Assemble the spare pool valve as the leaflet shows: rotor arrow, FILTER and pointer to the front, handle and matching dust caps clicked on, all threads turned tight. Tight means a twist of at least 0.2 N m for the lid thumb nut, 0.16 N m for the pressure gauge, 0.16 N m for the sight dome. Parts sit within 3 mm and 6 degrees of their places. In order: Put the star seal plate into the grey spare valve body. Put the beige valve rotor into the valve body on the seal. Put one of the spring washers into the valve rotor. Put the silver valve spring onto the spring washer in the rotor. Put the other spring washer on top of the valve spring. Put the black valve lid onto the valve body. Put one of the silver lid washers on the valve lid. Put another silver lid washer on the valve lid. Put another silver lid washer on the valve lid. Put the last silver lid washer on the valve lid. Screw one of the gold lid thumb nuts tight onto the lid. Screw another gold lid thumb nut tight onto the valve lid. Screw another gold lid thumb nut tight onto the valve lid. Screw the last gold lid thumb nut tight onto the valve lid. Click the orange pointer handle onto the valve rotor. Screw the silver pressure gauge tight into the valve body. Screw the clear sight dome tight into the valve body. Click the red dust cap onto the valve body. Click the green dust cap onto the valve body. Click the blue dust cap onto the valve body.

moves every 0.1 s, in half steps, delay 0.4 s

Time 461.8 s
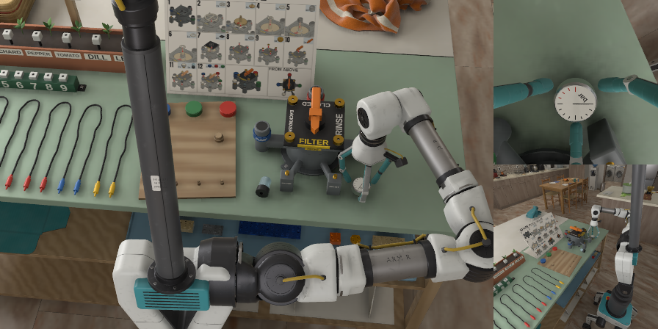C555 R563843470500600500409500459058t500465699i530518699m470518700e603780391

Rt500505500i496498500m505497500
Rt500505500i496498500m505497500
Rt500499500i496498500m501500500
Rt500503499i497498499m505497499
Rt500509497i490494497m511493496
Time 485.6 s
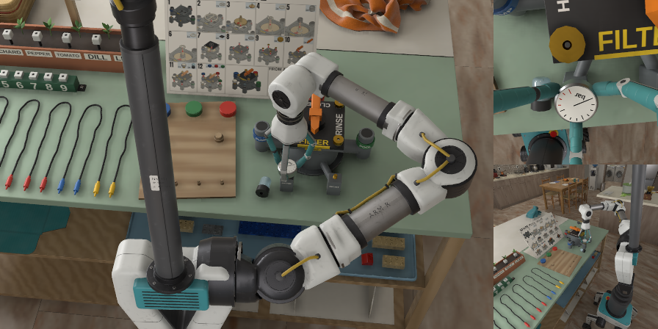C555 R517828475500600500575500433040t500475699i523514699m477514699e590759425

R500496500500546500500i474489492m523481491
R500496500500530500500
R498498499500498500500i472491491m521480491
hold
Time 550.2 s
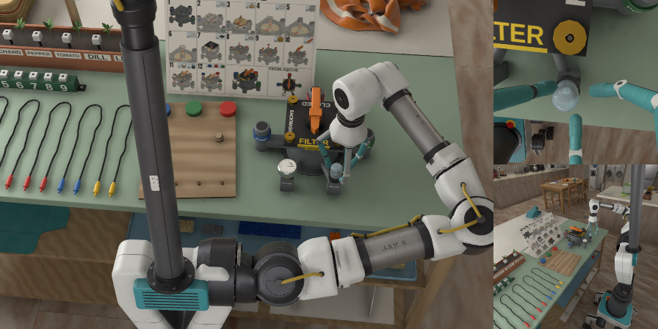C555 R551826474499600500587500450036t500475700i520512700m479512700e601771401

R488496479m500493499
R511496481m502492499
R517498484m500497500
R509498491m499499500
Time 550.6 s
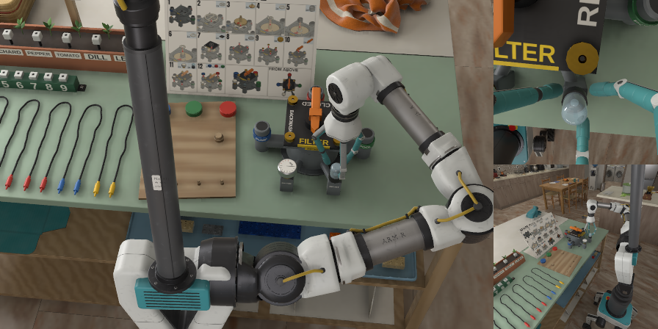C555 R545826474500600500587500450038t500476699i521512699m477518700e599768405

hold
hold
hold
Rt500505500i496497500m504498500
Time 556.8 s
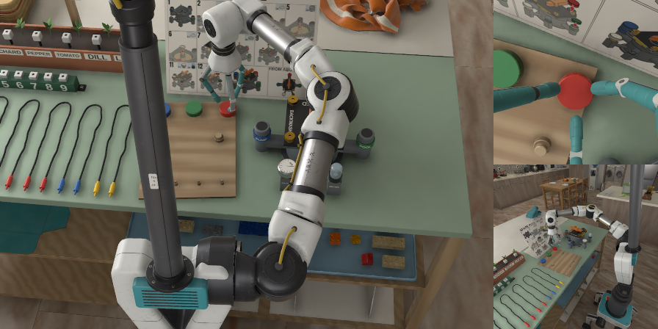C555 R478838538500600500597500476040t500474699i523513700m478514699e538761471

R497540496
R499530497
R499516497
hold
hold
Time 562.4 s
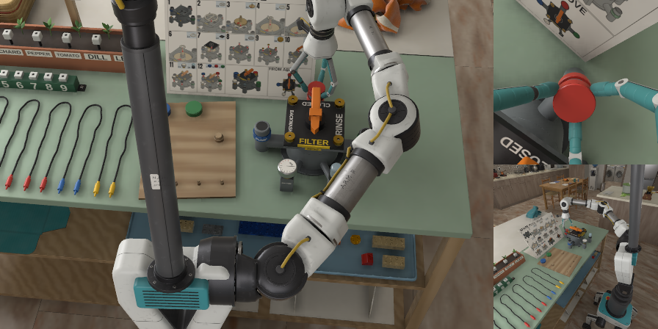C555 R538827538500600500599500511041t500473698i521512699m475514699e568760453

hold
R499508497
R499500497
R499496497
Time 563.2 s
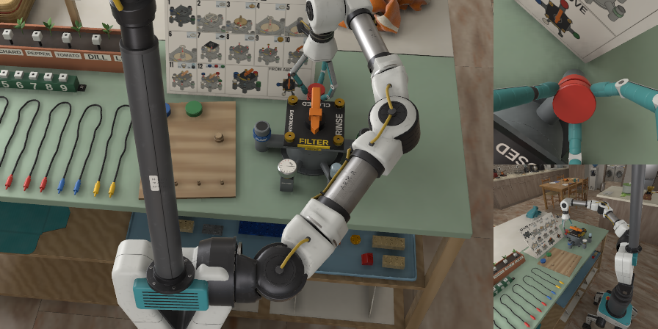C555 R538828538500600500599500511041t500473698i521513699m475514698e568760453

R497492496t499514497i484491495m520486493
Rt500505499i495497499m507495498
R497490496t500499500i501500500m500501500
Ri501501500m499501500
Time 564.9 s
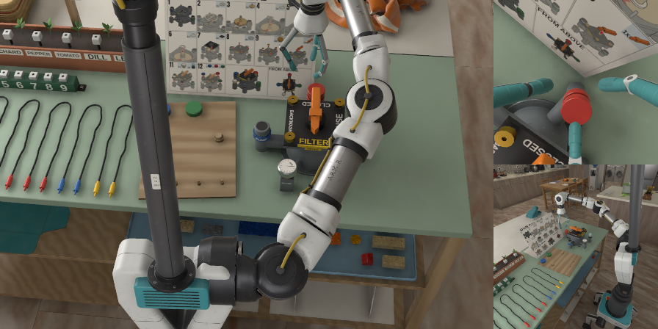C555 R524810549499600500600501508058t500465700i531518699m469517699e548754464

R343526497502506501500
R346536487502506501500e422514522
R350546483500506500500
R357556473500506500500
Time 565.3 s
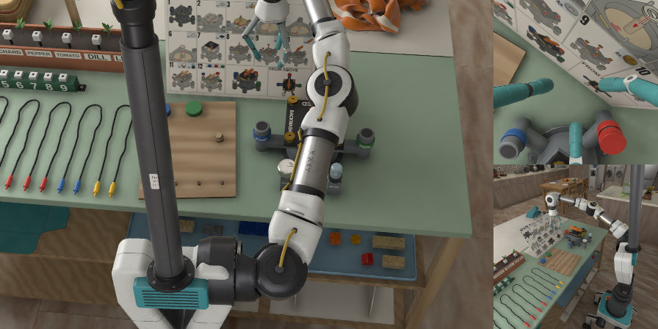C555 R502810553500600500600500506058t500465700i531518699m469518700e531754471

R368564465
R387570458502504501500
R407570453502504501500
R432568453
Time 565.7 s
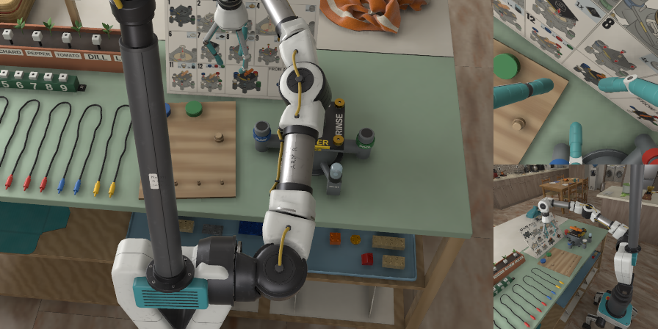C555 R477816552500600500600500502058t500465700i531518699m469518700e519756474

R453564455499504502500
R473554460
R485542466
R492526476
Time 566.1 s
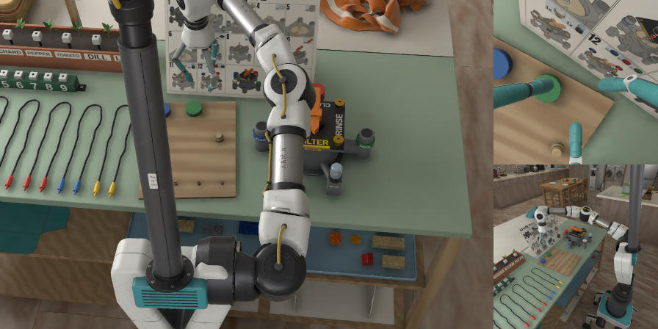C555 R459828545501600500600499499058t500465700i531518699m469518700e515760475

hold
hold
R499498497
hold
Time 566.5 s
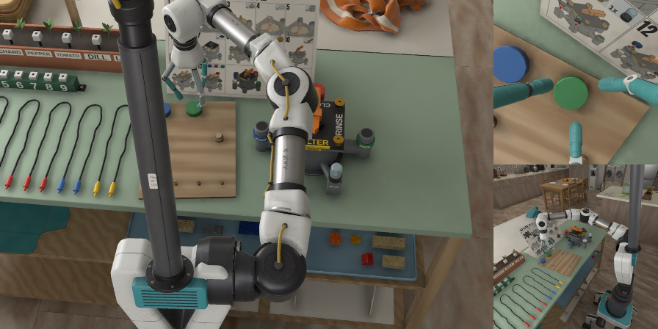C555 R454837539500600500600500498058t500465700i531518699m469518700e518762476

hold
R499508497
R499520497
R499534497
R498540499
R499530497
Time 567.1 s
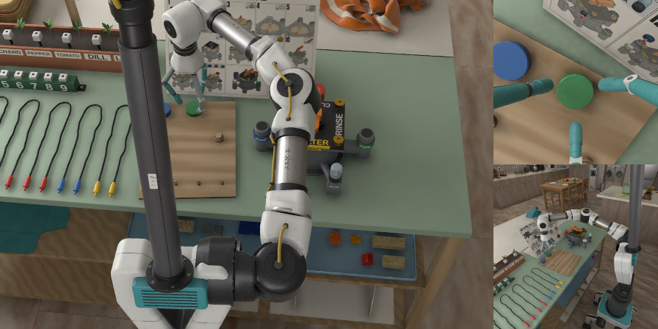C555 R454838538500600500600500498058t500465700i531518699m469518700e519763476

R497518496
hold
hold
hold
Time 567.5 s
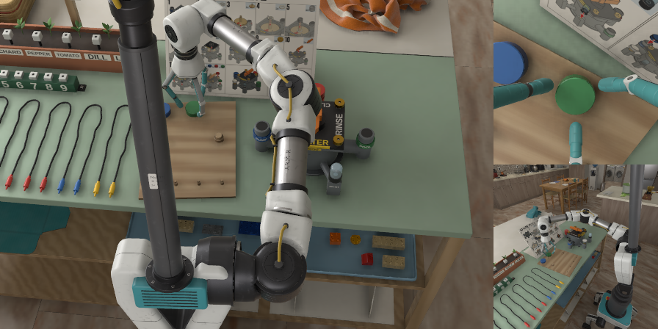C555 R454843538500600500600500498058t500465700i531518699m469518700e519766476

Rt500503500i498498500m503498500
Rt500506500i496497500m505497500
R498496499m505497500
Rt500506500i496498500m505497500
Rt500506500i496498500m505497500
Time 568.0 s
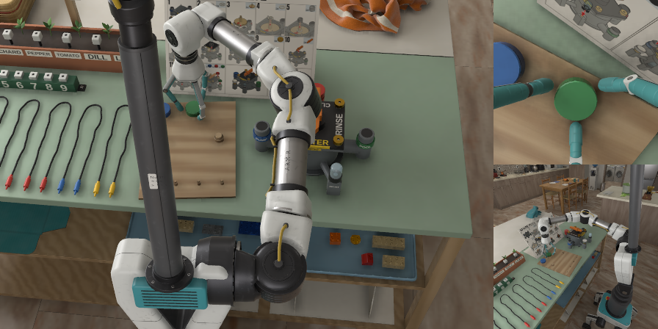C555 R454845538500600500600500498058t500465700i531518699m469518700e519766477

Rt500506500i496498500m505497500
R499498497t500505499i495497499m506496498
Rt500512496i485491495m516490494
Rt500520493i475485491m526484490
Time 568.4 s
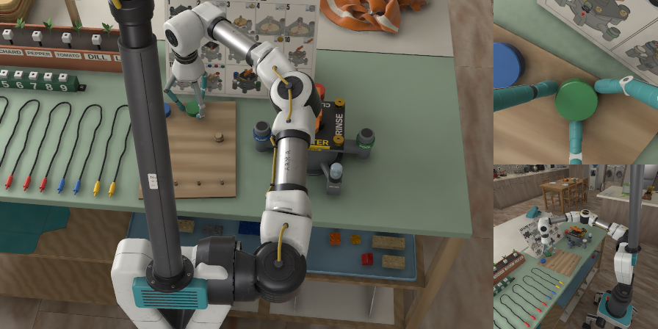C555 R454845538500600500600500498046t500472700i526515700m475515700e519766477

Rt500521493i473484491m527483490
Ri474485491m527483490
hold
R499496497
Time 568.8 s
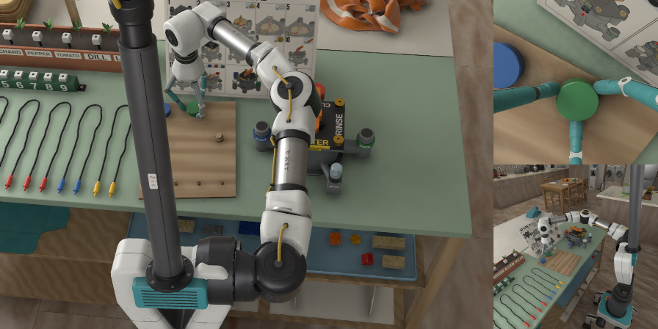C555 R454845538500600500600500498041t500475699i525514699m477515700e519766477

R499490497
R499482497
R499464497
R507444495502502501500
R526420488502508501500e524458487
R553406479500516500500e546446478
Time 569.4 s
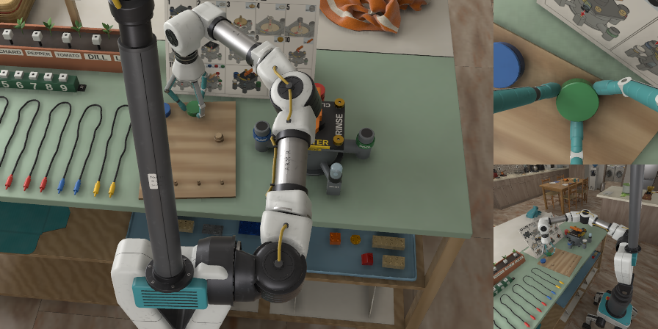C555 R454844538500600500600500498041t500475699i525514699m477515700e519766476

R584396470500522500500e573442469
R608398461498526499500
R627404455498528499500
R637412451498528499500
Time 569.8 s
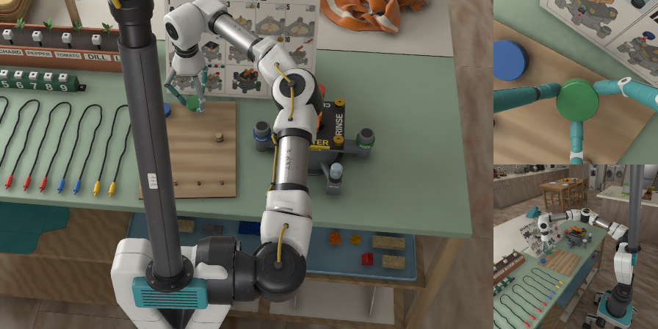C555 R458833537500600501600500494041t500475699i525514699m477515700e523759474

R643422449500528500500i473486491m526482490
R645428448498528499500
R646436447498528499500e607480427
R648442447498528499500e600482422
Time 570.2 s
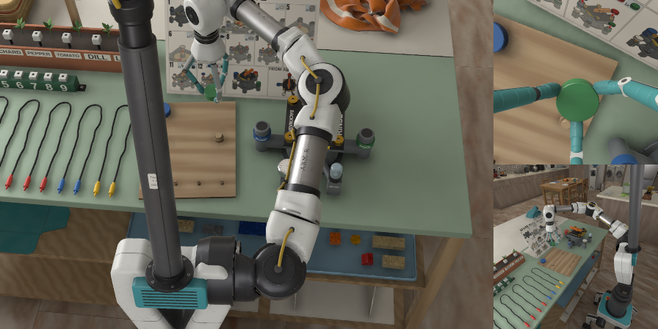C555 R477818531500600501598500479041t500475699i525514699m477515700e540751466

R651450446499528497500e597490418
R653458446499528497500
R655466446498528499500
R656472445498528499500
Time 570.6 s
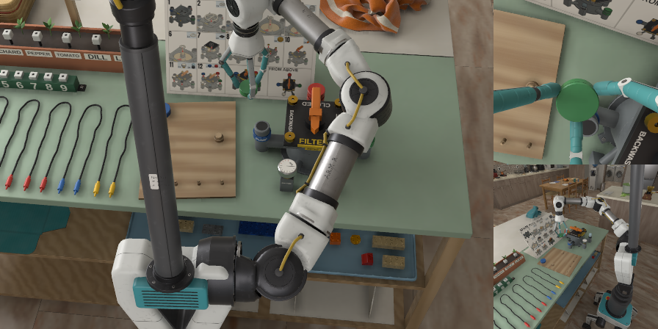C555 R499808524499600501594501466041t500475699i524515699m476514700e559746454

R659482444498528499500
R659496444499528497500e574528416
R653514446499528497500i474484491e571536414
R645532448499528497500e564544418
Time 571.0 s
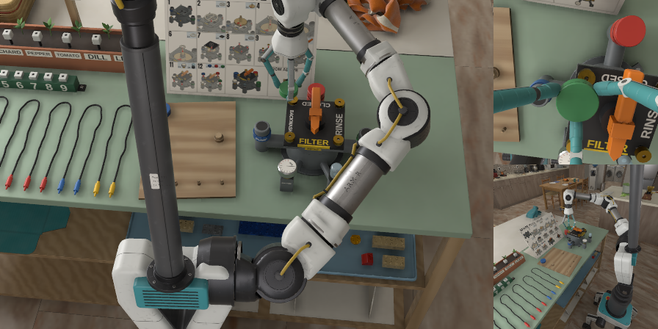C555 R527801514499600501586501449041t500475699i524515699m476514700e575748440

R625556454498526499500e555554433
R600574464498524499500e546556442
R565582476500520500500e534550457
R537580484501516498500e522538473
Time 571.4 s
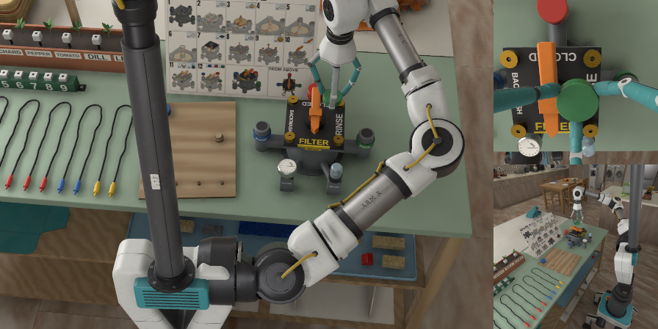C555 R551801506500600501578501438041t500475699i524515699m476514700e587753425

R515568492
R504554495
R501532498
hold
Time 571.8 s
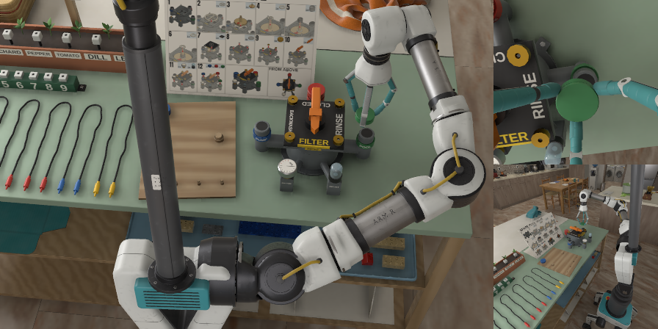C555 R567813501500600500569500428041t500475699i524514699m476514700e594761417

hold
hold
hold
R495498497
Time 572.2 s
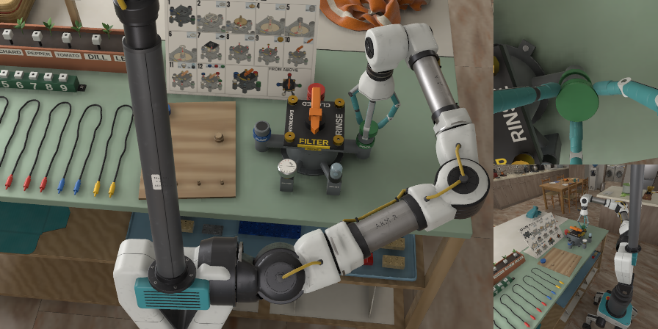C555 R569823500500600500567500426041t500475699i524514699m476514700e595764416

R494502499
R494508499
R496514500
R496518498
R498520499
R498520499
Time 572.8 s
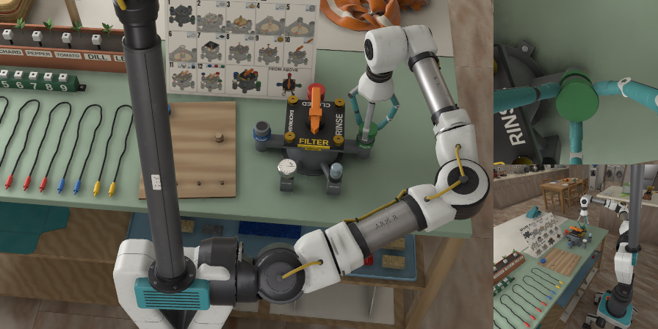C555 R568823500500600500567500426041t500475699i524514699m476514700e595764416

R499518497
R497518496
R497518496
R498518499
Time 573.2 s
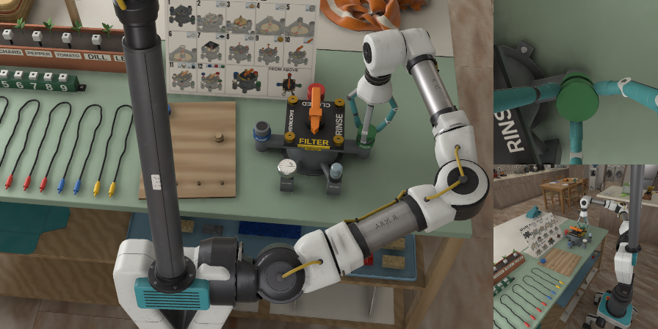C555 R568827501500600500567500426041t500475699i524514699m476514700e595765416

R498514499t500518495
R498508499
R498500499
R498494499
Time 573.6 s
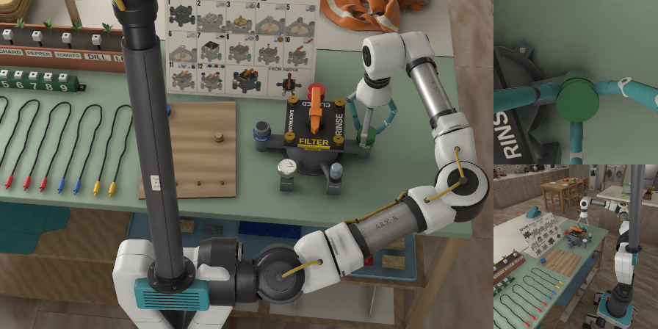C555 R568828501501600501567500426041t500475699i524515699m477515699e596766416

R498492499
R499492497
hold
hold
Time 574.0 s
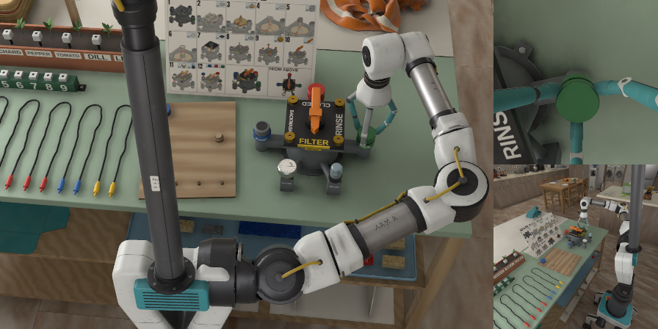C555 R568828501501600500567500426041t500475699i524514699m477514699e595766416

R496492498
R496490498
hold
hold
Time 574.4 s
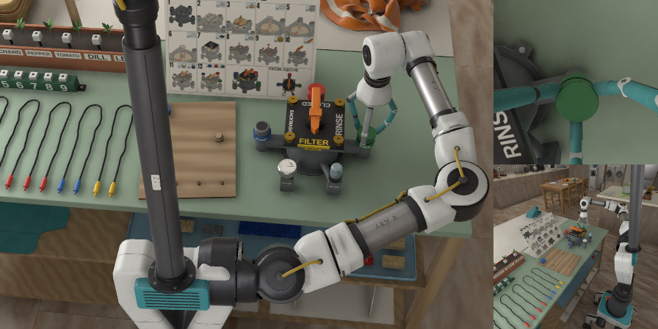C555 R568828501500600500567500426041t500474699i524514699m476514699e595766416

R496490498t500515496i480489493m520487493
Rt500505499i493496498m507495498
R496488498t500499500i501500500m499500500
R496486498t500499500i501500500m499500500
Rt500498500i501501500m499501500
R499488497t500498500i501501500m499501500
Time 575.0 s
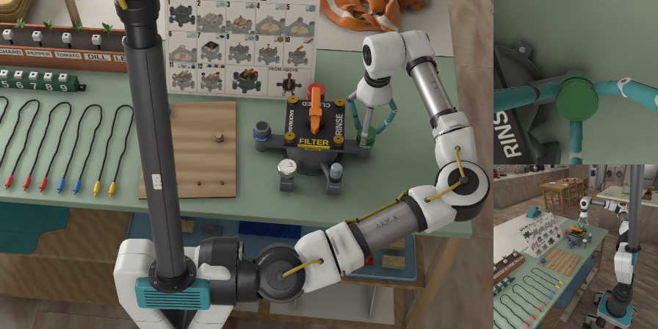C555 R568827501500600500567500426042t500474699i524515699m476514700e595766416

R499472497t500494500i504502500m496503500
R494446499t500494500i505502500m496502500
R479416503500494500500t500495500i503501500e485468517
R458398509500488500500e475452528
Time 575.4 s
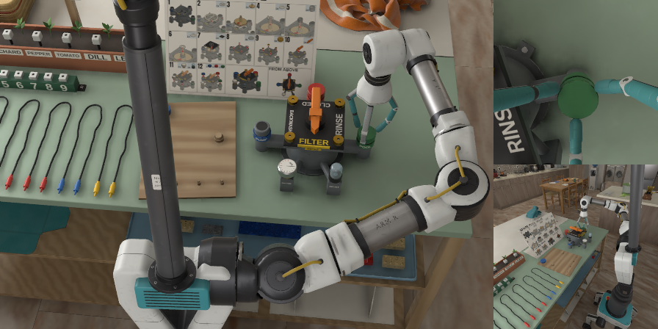C555 R568826501500600500567500426047t500472699i527516700m474516700e595765416

R420396519500482500500
R387406527500478500500
R358428536498476499500
R343450539500476500500
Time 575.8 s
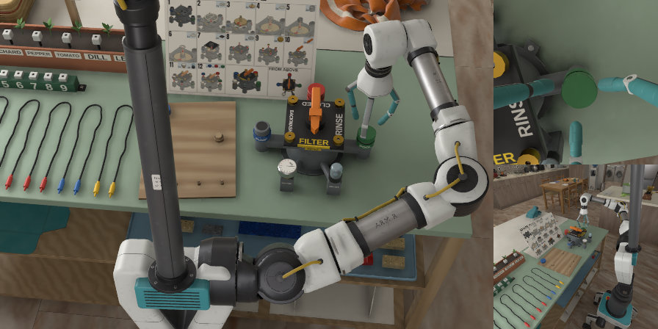C555 R564813502500600501570500429057t500465699i531518700m470518700e593761418

R335470542500476500500e425456586
R335486542500476500500
R332496543500476500500
R333506541500476500500
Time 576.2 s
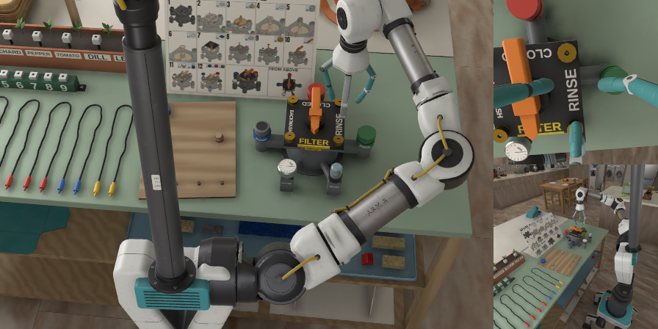C555 R542801508501600500579500438057t500465699i531518700m470518700e584751430

R335514542501476503500
R336520540501476503500e402492579
R336526540501476503500
R336532540502476501500
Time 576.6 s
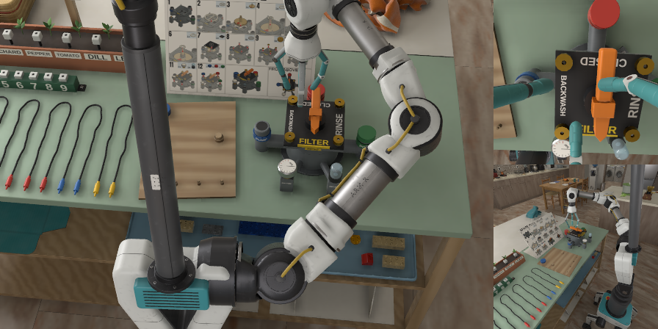C555 R518801514501600500586499448057t500465699i531518700m470518700e570745444

R336538540502476501500
R338542541502476501500
R340548540502476501500
R343554539502476501500
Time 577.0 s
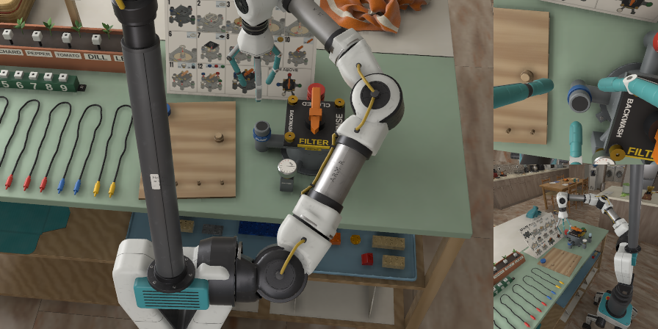C555 R491805521500600499592499461057t500465699i531518700m470518700e552744457

R347560539502476501500e365542550
R351566537502476501500e362548542
R364570532502478501500e369548532
R380574528502480501500
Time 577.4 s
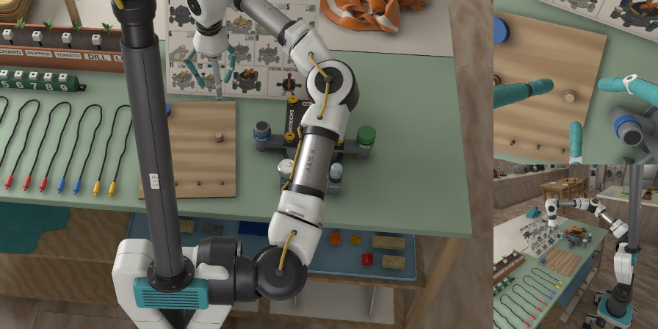C555 R462814529500600499597499475057t500465699i531518700m470518700e531748469

R405574523502482501500
R427570518502484501500
R453562510502488501500
R471552506502492501500
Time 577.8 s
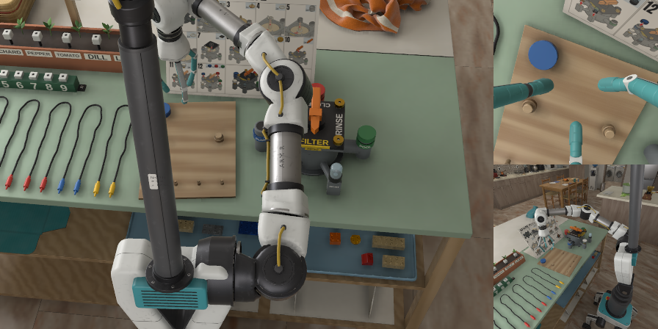C555 R440826535500600499599499488057t500465699i531518700m470518700e508755474

R486534502
hold
hold
hold
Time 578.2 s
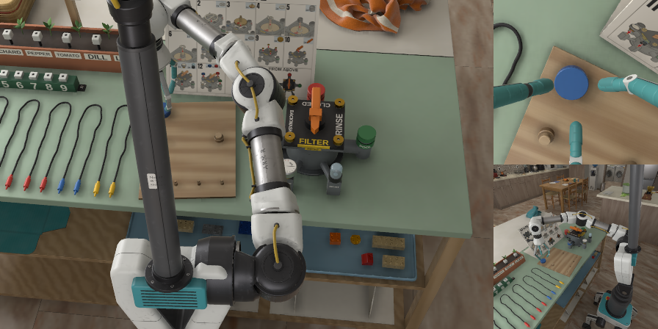C555 R432835537500600499600500494057t500465699i531518700m470518700e498763476

hold
R497508496
R497520496
R497534496
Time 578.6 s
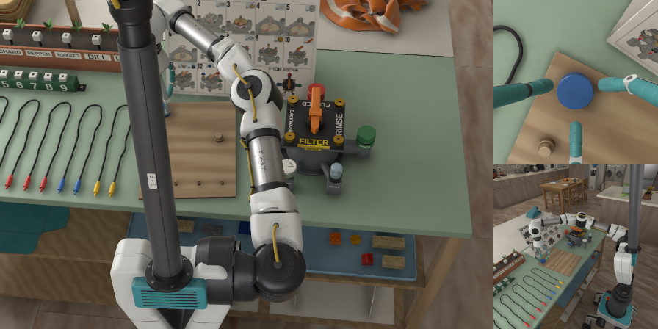C555 R432838537500600500600500495057t500465699i531518700m470518700e498764476

R499540497
R499532497
hold
hold
hold
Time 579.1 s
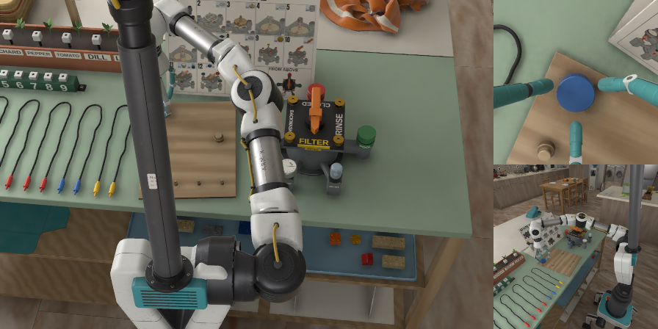C555 R432841537500600500600500495057t500465699i531518700m470518700e498766477

hold
Rt500504500i496498500m505497499
hold
Rt500504500i496498500m505497500
